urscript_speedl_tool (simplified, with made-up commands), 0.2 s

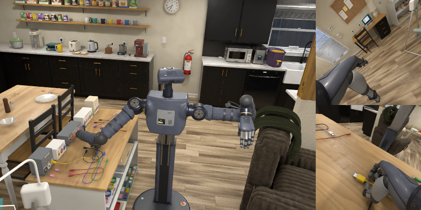R -478 1195 1720, -5 94 35, 99 -1 17, 8, tips 17 30 107, 18 63 108, 7 43 73, -10 41 63, -22 39 59. L 491 725 1149, 0 100 0, 13 0 99, 96, tips 15 12 123, 21 -106 124, 4 -106 125, -13 -107 122, -28 -104 102. Base. Camera 1198, 2 42 91, 100 -4 0

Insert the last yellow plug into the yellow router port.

right: speedl(in_tool([0.005, 0.000, -0.014, 0.00, 0.00, 0.00]), a=5)
right: rq_move(234)
right: set_thumb([0.000, 0.000, 0.000])
right: set_index([0.000, 0.000, 0.000])
right: set_middle([0.000, 0.000, 0.000])
right: set_ring([0.000, 0.000, 0.008])
right: set_little([0.000, 0.000, 0.000])
left: speedl(in_tool([0.000, 0.000, 0.000, 0.00, 0.00, 0.00]), a=5)
left: rq_move(0)
left: set_thumb([0.000, 0.000, 0.000])
left: set_index([0.000, 0.000, 0.000])
left: set_middle([0.000, 0.000, 0.000])
left: set_ring([0.000, 0.000, 0.000])
left: set_little([0.000, 0.000, 0.000])
set_base([0.000, 0.000, 0.00])
